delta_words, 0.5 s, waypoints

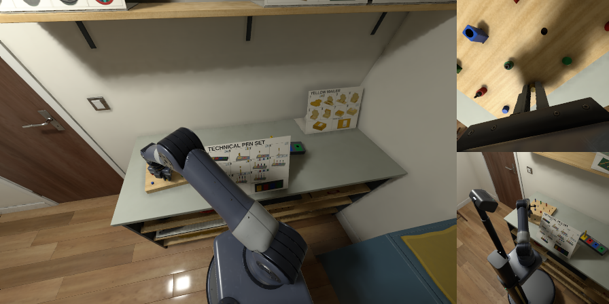R -334 731 434, 0 100 1, 99 0 -14, 13. Base. Head -9 49. Camera 1598, 0 76 65, 100 0 0

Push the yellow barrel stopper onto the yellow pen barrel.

R right 7 up 25 away 7 tipaway 0 close 13 B500500500
